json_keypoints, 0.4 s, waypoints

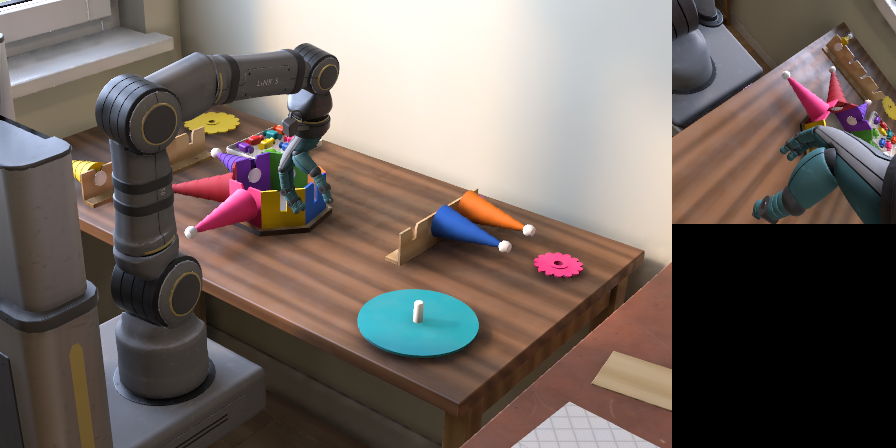R 352 -31 120, 2 -50 -86, 3 86 -50, 62, tips 13 1 104, 18 76 105, 3 77 105. Base. Camera -733 -1003 844, 67 57 -46, 65 -76 1
{"arm": {"points": [349.3, 29.4, 223.4, 350.5, -66.8, 140.6, 353.1, 4.4, 99.0], "thumb": [12.7, 1.4, 104.4], "index": [18.1, 76.0, 105.2], "middle": [3.1, 77.0, 105.2]}, "base": [0.0, 0.0, 0.000]}

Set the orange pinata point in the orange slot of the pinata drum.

{"arm": {"points": [450.3, -26.8, 229.6, 416.1, -102.1, 133.3, 450.9, -33.3, 102.8], "thumb": [12.8, 1.5, 104.3], "index": [18.0, 75.4, 105.1], "middle": [3.2, 77.7, 105.2]}}
